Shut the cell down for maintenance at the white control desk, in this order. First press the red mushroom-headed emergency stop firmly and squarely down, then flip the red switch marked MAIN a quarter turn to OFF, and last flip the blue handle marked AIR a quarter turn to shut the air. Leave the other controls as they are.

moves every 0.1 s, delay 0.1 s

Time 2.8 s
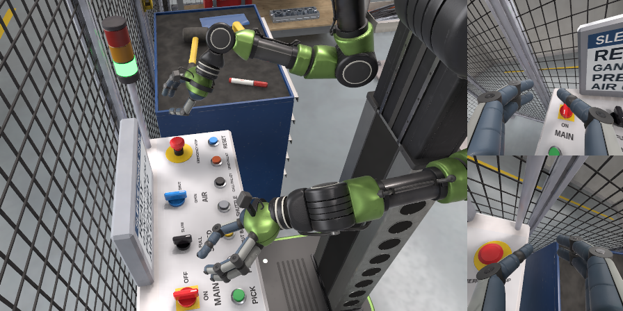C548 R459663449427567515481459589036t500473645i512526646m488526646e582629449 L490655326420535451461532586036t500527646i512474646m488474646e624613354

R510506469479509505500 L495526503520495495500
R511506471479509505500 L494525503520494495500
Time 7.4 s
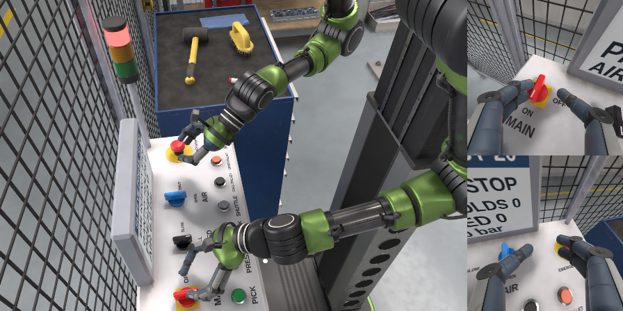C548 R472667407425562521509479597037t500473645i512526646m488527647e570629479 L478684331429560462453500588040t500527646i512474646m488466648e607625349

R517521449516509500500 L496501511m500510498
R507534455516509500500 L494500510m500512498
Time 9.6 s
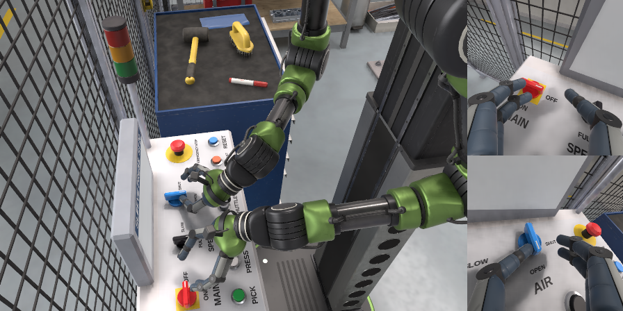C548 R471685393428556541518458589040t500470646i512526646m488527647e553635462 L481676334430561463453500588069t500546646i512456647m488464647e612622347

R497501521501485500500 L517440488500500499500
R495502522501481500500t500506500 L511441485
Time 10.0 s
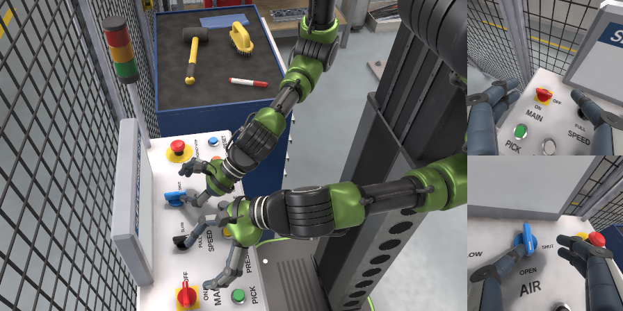C548 R470684396420556523498459591050t500459647i512526646m488527647e561632471 L486656329430561463453500588081t500550646i512451646m488452647e616618356

R488505522502477500500t500520498 L501467492
R486506521503477500500t500525497 L500481496
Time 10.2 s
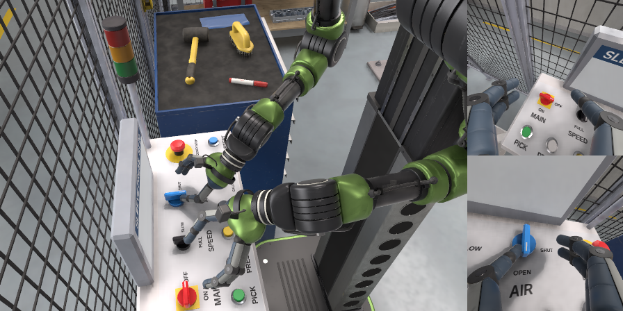C548 R469683397418556510484460590056t500454647i512526646m488527647e566631473 L487649326430561463453500588081t500550646i512451646m488452647e615618360

R484507521504477500500t500531496 L499491500
R481508520504477500500t500537495
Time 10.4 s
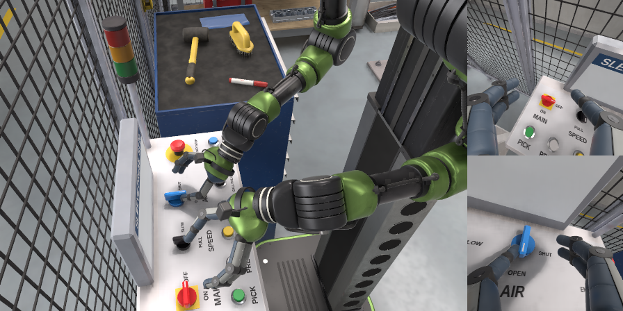C548 R467683398417556498472460587059t500451646i512526646m488527647e571630472 L487647325430561463453500588081t500550646i512451646m488452647e615618361

R479508518504477501500t500542494
R477508516503477501500t500546492
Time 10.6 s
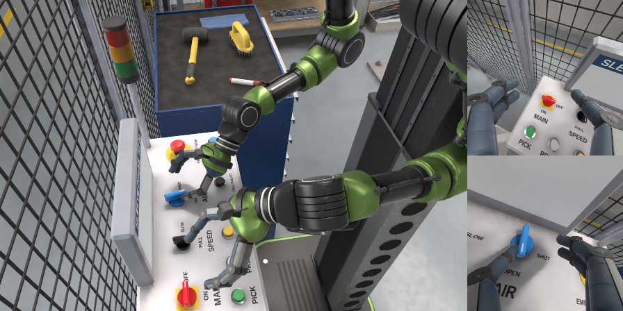C548 R466683399419556486459461582058t500452646i512526646m488527647e574630468 L488647325430561463453499588081t500550646i512451646m488452647e615618360

R474507512503477502500t500547490 L495500505
R472506508503478502500t500545489 L495500503
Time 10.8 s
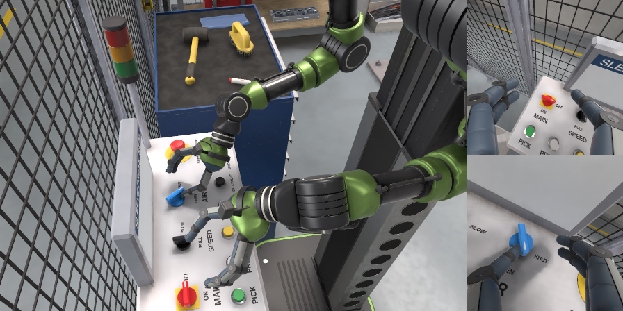C548 R465684400422557474447461575051t500458647i512526646m488527647e575631464 L488647326430561463453500588081t500550646i512451646m488452647e615619360

R471504504503478503500t500542488
R471503502503478503500t500540488
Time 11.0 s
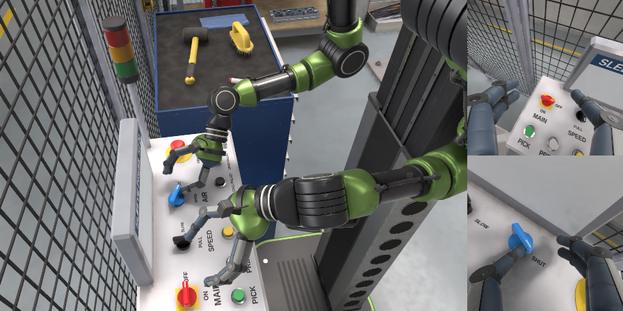C548 R463684400427557462436461566047t500463646i512526646m488527647e572632459 L487647326430561463453500588081t500550646i512451646m488452647e614619360

R471501500503480504500 L496501502
R473500501502487504500
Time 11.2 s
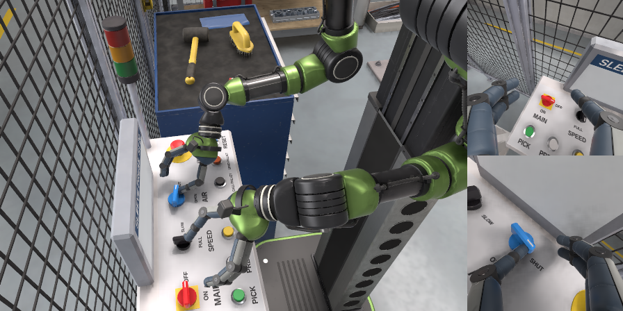C548 R461685399433557452427461556044t500465645i512526646m488527647e567633456 L488647326430561463453500588081t500550646i512451646m488452647e614619361

hold
hold
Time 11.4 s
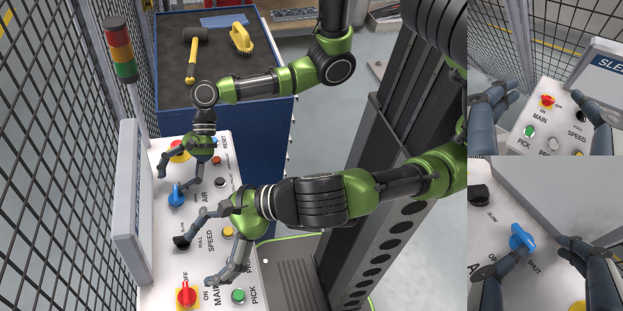C548 R461685399437557447423461550044t500465645i512526646m488527647e564634455 L488647326430561463453500588081t500550646i512451646m488452647e614619361

hold
hold
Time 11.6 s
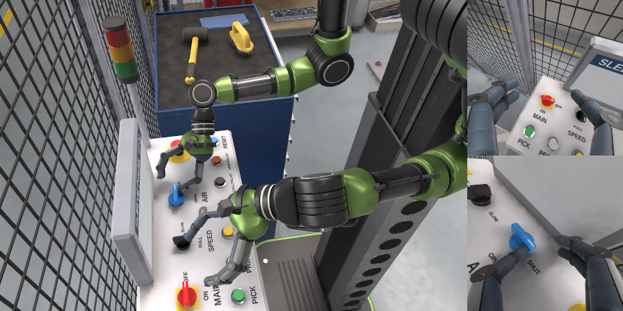C548 R461685399437557447423461550044t500465645i512526646m488527647e564634455 L488647326430561463453500588081t500550646i512451646m488452647e614619361

hold
hold
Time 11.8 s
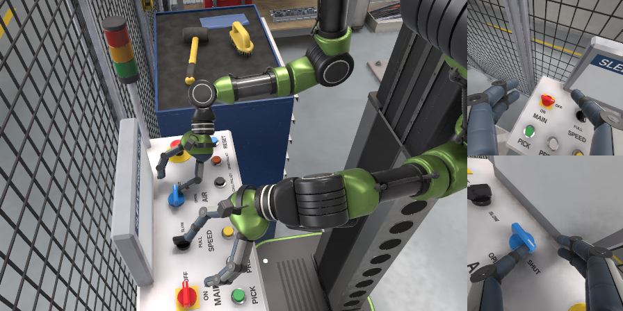C548 R461685399437557447423461550044t500466645i512526646m488527647e564634455 L488647326430561463453500588081t500550646i512451646m488452647e614619361

R479500502 L494501502
Rt500535490 L492502502
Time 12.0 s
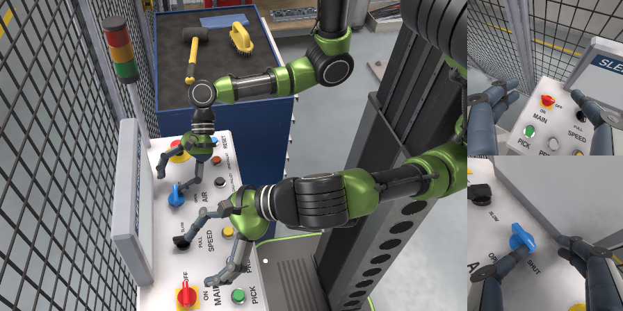C548 R461685399437557447422461550044t500466645i512526646m488527647e564634455 L487647326430561463453500588081t500550646i512451646m488452647e614619361

hold
hold
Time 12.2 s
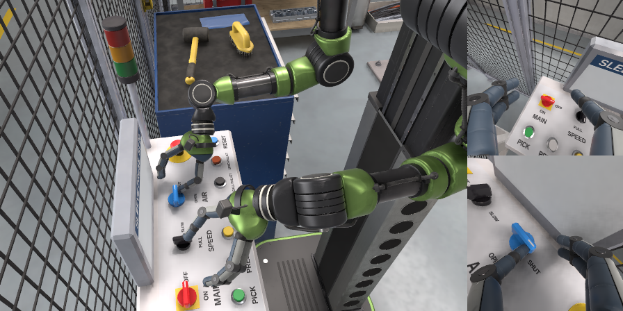C548 R461685399437557447422461550044t500466645i512526646m488527647e564634455 L487647326430561463453500588081t500550646i512451646m488452647e613620360

hold
Rt500534490 L496501502
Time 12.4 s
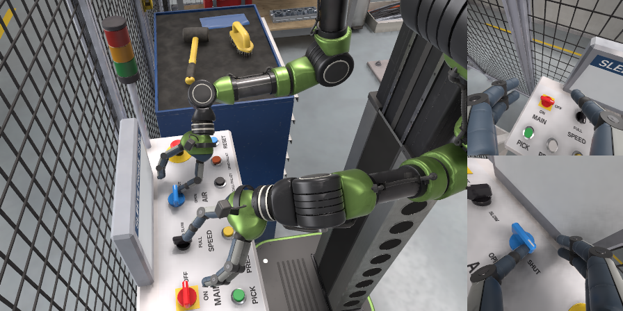C548 R461685399437557447422461550044t500466645i512526646m488527647e564634455 L487647326430561463453500588081t500550646i512451646m488452647e613620360

hold
Rt500534491
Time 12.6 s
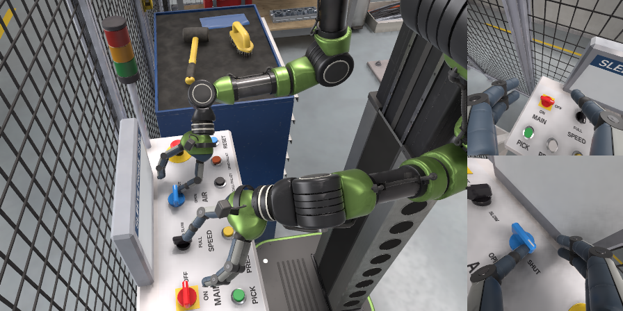C548 R461685399437557447422461550044t500466645i512526646m488527647e563634455 L487647326430561463453500588081t500550646i512451646m488452647e613620360

hold
hold
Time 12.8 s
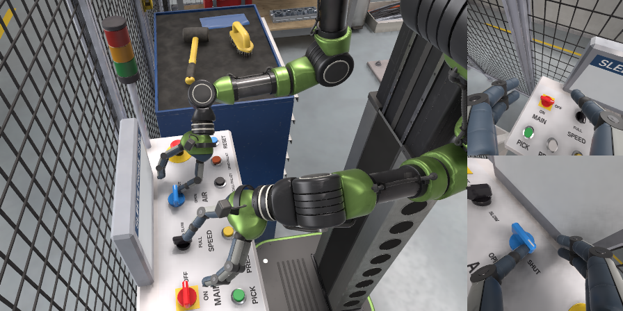C548 R461685399437557447422461550044t500466645i512526646m488527647e563634455 L487647326430561463453500588081t500550646i512451646m488452647e613620360

hold
R498494502500506503500t500526494i500509501m500508500
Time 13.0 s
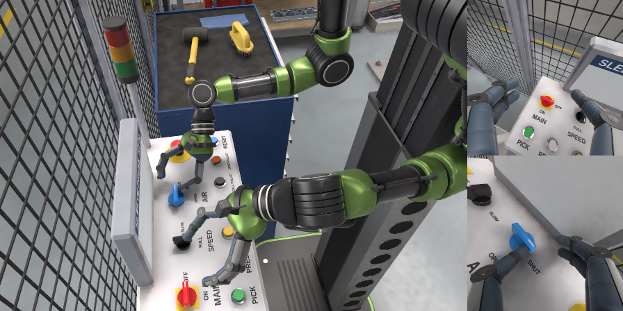C548 R461685399437557447422461550044t500466645i512526646m488527647e563634455 L487647326430561463453500588081t500550646i512451646m488452647e613620360

R515486504499508502500t500517497i500518501m500517500
R525472507496512499500t500508499i500522500m500521500
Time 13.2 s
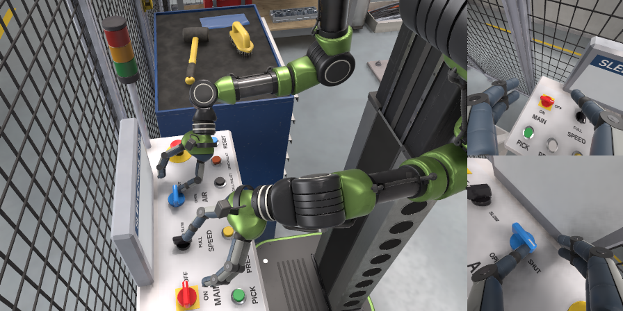C548 R462683399435557449424461552042t500474644i512533647m488533647e567633456 L486647326430561463453500588081t500550646i512451646m488452647e613620360

R530460511493514495500t500497500
R532451515492516492500t500481503
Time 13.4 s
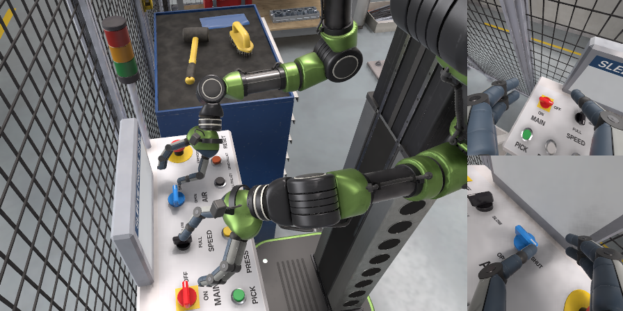C548 R466677401433557453428464560052t500477644i512545647m488545647e575631459 L485648327430562463453500588081t500550646i512451646m488452647e614619360

R531447517491516491500t500476502
R527447518491516492500t500479501
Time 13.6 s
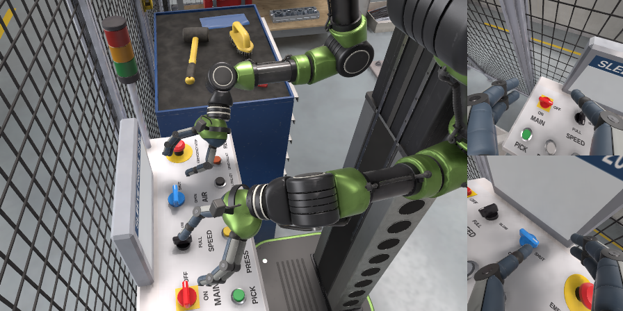C548 R472668404432558456432472568068t500463646i512548647m488548647e582629460 L485647327430561463453500588081t500550646i512451646m488452647e614619360

R522452519491515492500
R515462517493512493500
